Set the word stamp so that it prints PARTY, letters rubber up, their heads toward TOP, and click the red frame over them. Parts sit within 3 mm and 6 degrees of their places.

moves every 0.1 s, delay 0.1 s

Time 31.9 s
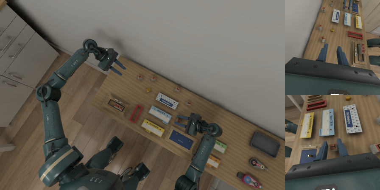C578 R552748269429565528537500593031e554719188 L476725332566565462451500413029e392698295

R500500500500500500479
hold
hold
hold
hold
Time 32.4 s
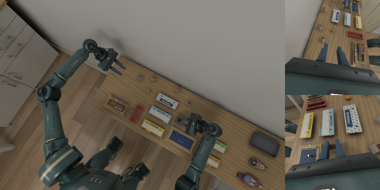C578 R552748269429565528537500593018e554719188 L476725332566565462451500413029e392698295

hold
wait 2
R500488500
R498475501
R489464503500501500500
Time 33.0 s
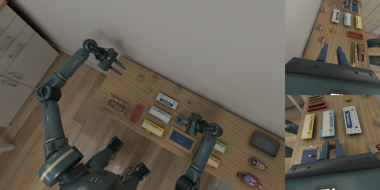C578 R552743269429565528537500593018e555718188 L476725332566565462451500413029e392698295

R477460506500502500500
R462464509500502500500
R450470512500502500500
R442477515500502501500
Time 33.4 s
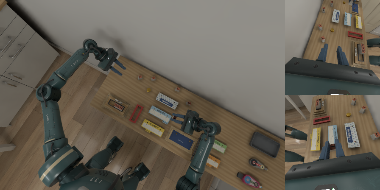C578 R540730272430565530539500592018e555718188 L476725332566565462451500413029e392698295

R441482515501502501500e484510513
R440487515501502500500
R439490515500502500500
R439493515500502500500
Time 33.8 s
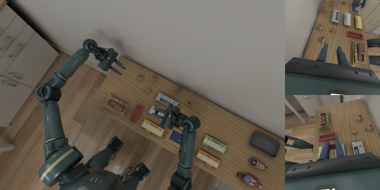C578 R512722279432565532542500591018e547721195 L476725332566565462451500413029e392698295

R439496515500502501500
R439498515500502501500
R439501516500502500500e471503519
R439505516501502500500
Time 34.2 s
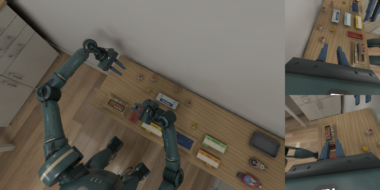C578 R485721286432565534545501589018e537722203 L476725332566565462451500413029e392698295

R441510515501502500500
R448517513500502500500e477502510
R458523510500502500500e483502507
R476525506e491506501
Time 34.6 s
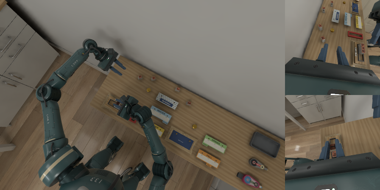C578 R465727291433566535547501588018e528723207 L476725332566565462451500413029e392698295

R491523502
R499514501
hold
hold
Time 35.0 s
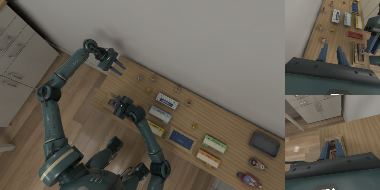C578 R461734292433565536548500588018e525725207 L476725332566565462451500413029e392698295

hold
R494500503
R489502505e495494505
R488506505e498493504
R493510504e499497502
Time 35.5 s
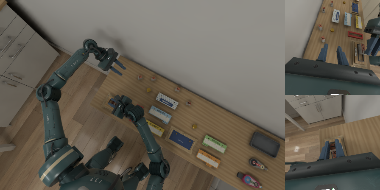C578 R458735293433565536548500588018e524724208 L476725332566565462451500413029e392698295

R497513502
R500513500
R501508499
hold
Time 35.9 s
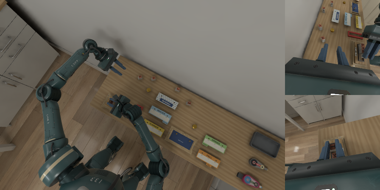C578 R456740294433565536548500588018e523725208 L476725332566565462451500413029e392698295

hold
R501500500
hold
R502501499
R502502499500501500500
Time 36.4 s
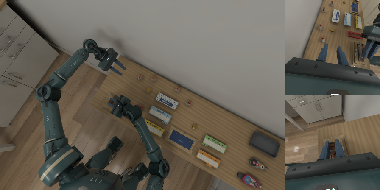C578 R457740294434565536548500588018e523725208 L476725332566565462451500413029e392698295

R502504499
R501504499
R500505500
R500505500
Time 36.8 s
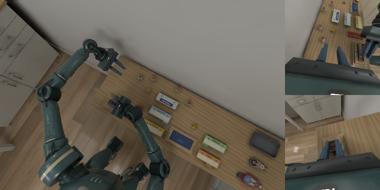C578 R457742293434565537549500587018e524726207 L476725332566565462451500413029e392698295

R500505499
R502505499
hold
R501502500
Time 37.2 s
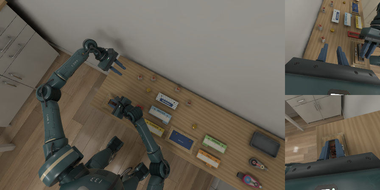C578 R458744293434565537549500587018e524727207 L476725332566565462451500413029e392698295

hold
hold
R501500500500500500511
hold
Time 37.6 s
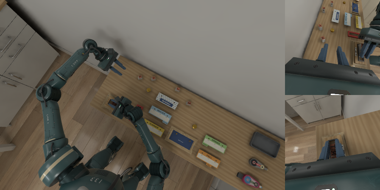C578 R458744293434565537549500587018e524727206 L476725332566565462451500413029e392698295

hold
hold
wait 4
R499499500
hold
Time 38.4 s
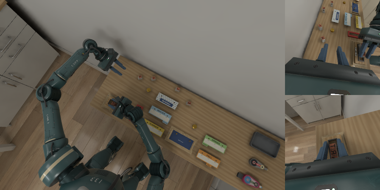C578 R458744293434565537549500587029e524727206 L476725332566565462451500413029e392698295

hold
hold
R500489500 L509500498500491500500
R501476499 L519501496500481500513
R507464492 L526502494500473501500
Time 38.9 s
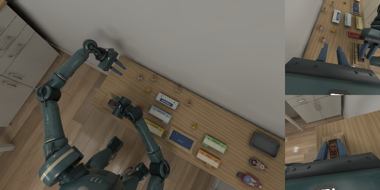C578 R458742293434565537549500587029e524726207 L477725331568565465455500411029e390698294

R515460485 L529502493500468501500e479492492
R522463477 L528501492500467500500
R526470472 L525500493500468499500
R529477469 L522501494500470499500
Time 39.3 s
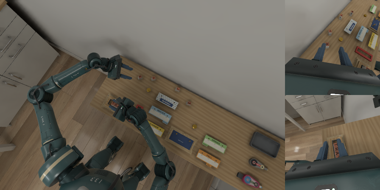C578 R465725286434565537549500587029e535721204 L490726328575566501502500400042e382695291

R530482468 L522501493500472499500
R530485467e525506478 L521502493500472500500
R533488465e512505488 L522503494500470500500e528507510
R536490461e527509469 L524503495500467500500
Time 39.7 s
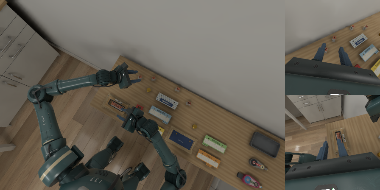C578 R476718274434565537549500587029e544722198 L498727325570565528537500407042e386694293

R539494459500500501500e533505462 L524504495500464499500
R541497457 L524503495500463499500e561502510
R541500457 L523504496500463499500e566498506
R540505457 L522506497500463500500
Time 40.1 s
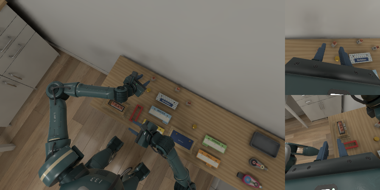C578 R494714255434565538549500587029e558725178 L509728323545565561581500441042e414697299

R536513461 L520509497501464500500
R531517467500499501500 L519510497500464500500e571502485
R521520478 L516514498500466501500e564491481
R511519488 L514516501500469501500e557486478
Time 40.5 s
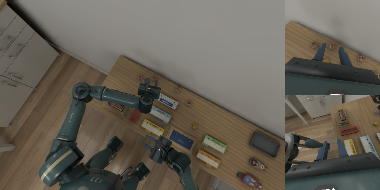C578 R507719241433564538549500587029e563729164 L517731322513565575599500483042e436698296

R503513496 L509516505501477500500e540494481
L505515506500486499500
L501510504
L500504502500499500500
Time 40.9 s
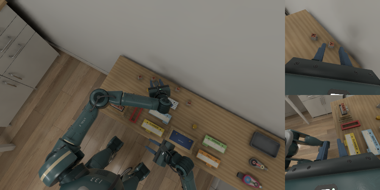C578 R510724238433564537548500587029e563732158 L521738323486564575598500518042e454696288

R500500500 L500500500
hold
L500501501500500500489
L498507506
